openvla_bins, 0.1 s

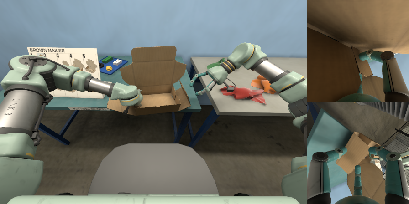R 234 -64 549, -64 58 50, -74 -31 -60, 62, tips 0 -39 147, 34 19 147, -34 19 147. L -108 -20 651, -3 3 100, -100 3 -3, 0, tips 0 11 132, 3 -4 132, -7 -4 131. Base. Head 0 47. Camera 487, 0 -68 -73

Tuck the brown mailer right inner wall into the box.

129 123 136 125 125 134 111 128 128 128 128 128 128 128 128 128 128 128 128 128 128 128 25 128 128 128 128 128 128 128 128 128 128 128 128 128 128
